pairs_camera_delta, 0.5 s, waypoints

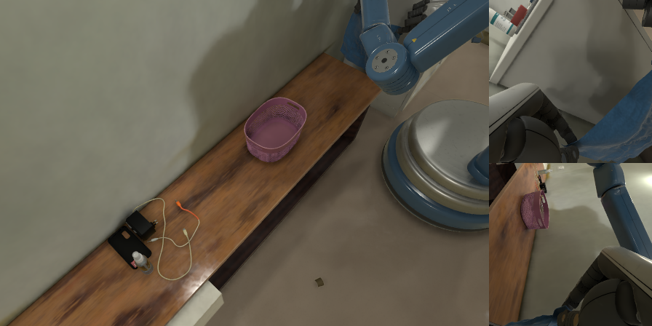R 614 -517 1296, -56 -7 82, -81 25 -53, 0, tips 22 55 178, 23 75 179, 9 64 89, -15 61 80, -31 59 72. L 467 -626 1367, -18 39 90, -67 63 -40, 0, tips 18 -63 173, 23 -83 176, 9 -64 88, -15 -61 80, -31 -59 72. Camera 1038, -1 -55 -84

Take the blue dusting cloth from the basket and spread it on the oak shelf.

R: position x=-24 y=+69 z=+59 rotation rx=+0.4 ry=-0.4 rz=-0.5 thumb thumb_x=+2 thumb_y=+27 thumb_z=-10 index index_x=+5 index_y=-27 index_z=-11 middle middle_x=+0 middle_y=+0 middle_z=+0 ring ring_x=+0 ring_y=+1 ring_z=+0 little little_x=+1 little_y=-1 little_z=+1 | L: position x=-30 y=+68 z=+58 rotation rx=+0.2 ry=-0.1 rz=+0.1 thumb thumb_x=+5 thumb_y=-13 thumb_z=-5 index index_x=+2 index_y=+14 index_z=-5 middle middle_x=+0 middle_y=+0 middle_z=+0 ring ring_x=+0 ring_y=+0 ring_z=+0 little little_x=+1 little_y=+0 little_z=+1
